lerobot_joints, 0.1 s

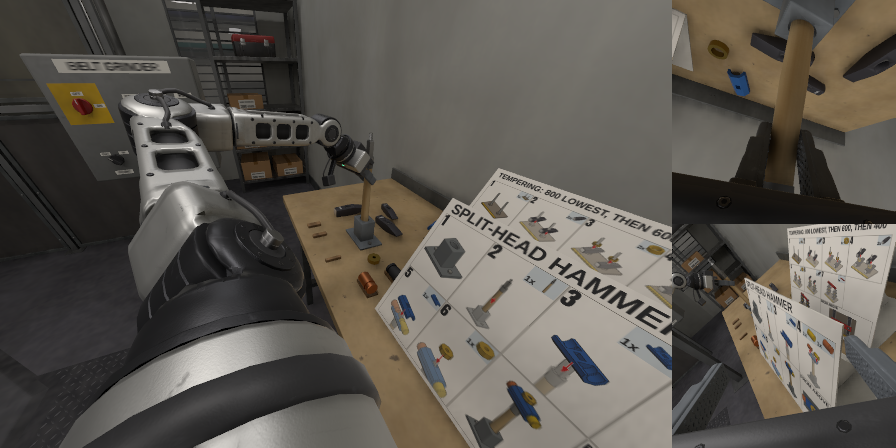R joints 38 43 -6 133 -83 75 15, 366 -100 315, 30 88 -37, 84 -43 -34, 110. L joints 46 111 -54 98 101 -37 4, 413 606 216, 69 15 -71, -21 98 0, 25. Torso joints 330. Base. Head 66 33. Camera 77 81 463, 34 76 -55, 91 -41 0
{"right_j1.pos": 37.9, "right_j2.pos": 43.4, "right_j3.pos": -5.9, "right_j4.pos": 133.1, "right_j5.pos": -83.4, "right_j6.pos": 75.3, "right_j7.pos": 14.7, "right_grip.pos": 100, "left_j1.pos": 46.3, "left_j2.pos": 111.5, "left_j3.pos": -54.3, "left_j4.pos": 97.5, "left_j5.pos": 101.2, "left_j6.pos": -37.3, "left_j7.pos": 3.7, "left_grip.pos": 22, "t1.pos": 330.3, "forward.pos": 0.0, "left.pos": 0.0, "turn_left.pos": 0.0, "pan.pos": 65.8, "tilt.pos": 33.4}

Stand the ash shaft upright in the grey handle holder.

{"right_j1.pos": 37.9, "right_j2.pos": 43.4, "right_j3.pos": -5.9, "right_j4.pos": 133.2, "right_j5.pos": -83.4, "right_j6.pos": 75.3, "right_j7.pos": 14.6, "right_grip.pos": 100, "left_j1.pos": 46.2, "left_j2.pos": 111.5, "left_j3.pos": -55.3, "left_j4.pos": 97.6, "left_j5.pos": 101.1, "left_j6.pos": -36.3, "left_j7.pos": 3.7, "left_grip.pos": 0, "t1.pos": 330.4, "forward.pos": -0.2, "left.pos": 0.0, "turn_left.pos": 0.0, "pan.pos": 65.8, "tilt.pos": 33.4}
